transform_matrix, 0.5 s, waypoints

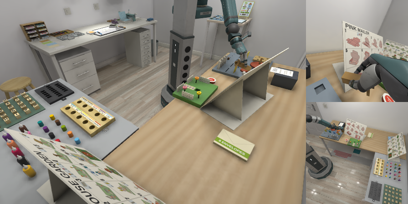R -98 -761 918, 23 -40 -89, -63 -76 18, 10, tips 15 29 124, 16 64 125, 6 45 63. Base. Camera -950 -1406 1357, 28 73 -62, 93 -37 -2
matrix: 0.746 -0.625 0.228 -0.098 -0.512 -0.758 -0.404 -0.761 0.426 0.185 -0.886 0.918; gripper: 0.010; thumb: 0.015 0.029 0.124; index: 0.016 0.064 0.125; middle: 0.006 0.045 0.063
base: 0.000 0.000 0.000

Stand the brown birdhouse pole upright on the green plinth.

matrix: 0.928 -0.372 0.031 -0.107 -0.344 -0.883 -0.320 -0.759 0.146 0.286 -0.947 0.922; gripper: 0.000; thumb: 0.017 0.053 0.116; index: 0.019 0.042 0.117
